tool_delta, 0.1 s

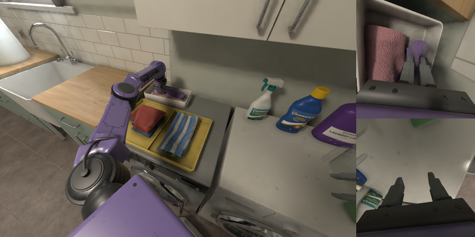R 549 477 136, -17 91 37, -41 27 -87, 54. L -124 516 800, -3 91 42, 31 -39 86, 14. Base. Head 42 46. Camera 573, 0 72 69, 100 0 0

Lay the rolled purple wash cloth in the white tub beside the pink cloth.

R500500500 L507500502499501500499 B500500500 E499500
